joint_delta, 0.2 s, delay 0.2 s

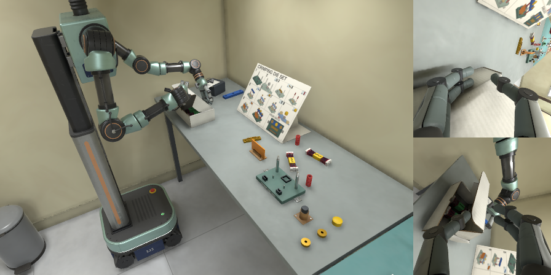R joints -15 14 119 74 -68 -47, 417 -82 221, 37 86 -35, 42 19 89, 41, tips 0 -29 146, 12 29 146, -12 29 146. L joints 35 -9 46 37 -77 87, 596 -10 84, 5 -69 -72, -3 -72 69, 30, tips 0 24 145, 12 -23 146, -12 -22 146. Torso joints 820. Base. Camera 18 -1342 815, 31 77 -56, 90 -42 -9

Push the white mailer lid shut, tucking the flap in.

R633408473391302800501t500500500i500500500m500500500 L499500501500500500501t500501501i500500500m500500500 B500500500
